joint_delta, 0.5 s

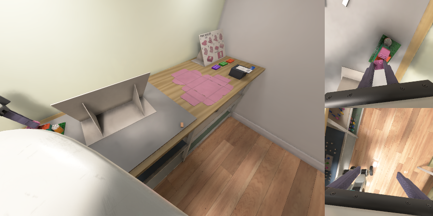R joints 115 79 -87 120 -71 111 -126, 330 -361 306, 0 0 -100, -17 -99 0, 128. L joints 79 121 -99 67 117 -74 -58, 112 743 118, 21 -11 -97, -1 99 -11, 31. Torso joints 393. Base. Head 30 46. Camera 140 40 564, 60 35 -72, 50 -87 0

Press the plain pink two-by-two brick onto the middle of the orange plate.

R500500500501500499500500 L500502500501500500500470 B500500500 E499500
